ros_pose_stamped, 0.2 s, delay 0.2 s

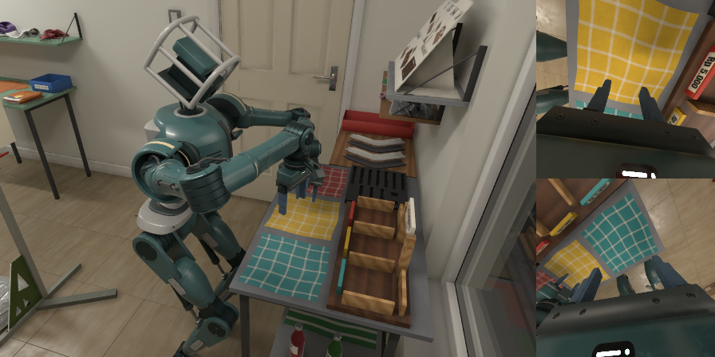R 397 -134 1040, -2 2 -100, -36 -93 -2, 88. L 389 150 871, -2 8 -100, 100 1 -2, 49. Base. Camera 560 -959 1629, -24 82 -52, 96 29 2
right_pose: {position: {x: 0.3974, y: -0.1341, z: 1.0399}, orientation: {x: -0.983, y: 0.183, z: 0.010, w: 0.010}}
right_gripper: {position: 0.0884}
left_pose: {position: {x: 0.3893, y: 0.1495, z: 0.8710}, orientation: {x: -0.704, y: -0.709, z: -0.022, w: 0.033}}
left_gripper: {position: 0.0494}
base: {forward: 0.0000, left: 0.0000, turn_left: 0.000}

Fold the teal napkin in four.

right_pose: {position: {x: 0.3933, y: -0.1569, z: 0.9926}, orientation: {x: -0.945, y: 0.326, z: 0.020, w: 0.018}}
right_gripper: {position: 0.0802}
left_pose: {position: {x: 0.3893, y: 0.1080, z: 0.8573}, orientation: {x: -0.704, y: -0.710, z: 0.004, w: 0.002}}
